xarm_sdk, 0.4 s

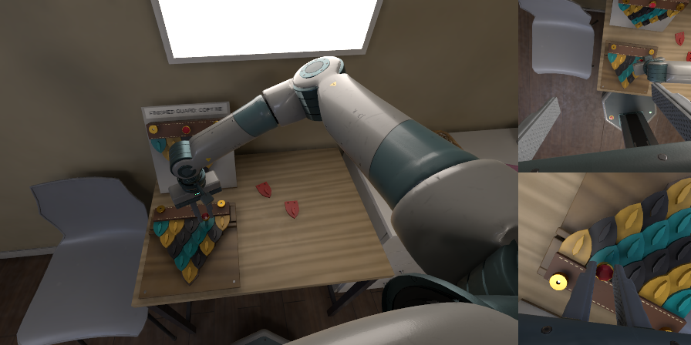R 553 -14 91, 0 -1 -100, -10 99 -1, 23. L 611 170 690, 0 0 -100, 0 -100 0, 128. Base. Head -21 50. Camera 128 -28 772, 59 -24 -77, -37 -93 0
right.set_servo_cartesian([553.3, -13.5, 91.1, -179.5, -0.3, -174.0])
right.set_gripper_position(154)
left.set_servo_cartesian([610.8, 170.2, 690.0, -179.9, 0.1, 0.1])
left.set_gripper_position(850)
base.move(0.0, 0.0, 0.0)
head.move(-21.5, 50.0)

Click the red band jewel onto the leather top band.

right.set_servo_cartesian([607.9, 24.4, 82.0, -179.8, -0.2, -172.7])
right.set_gripper_position(1)
left.set_servo_cartesian([610.8, 171.3, 689.8, -180.0, 0.1, 0.1])
base.move(0.1, 0.0, 0.0)
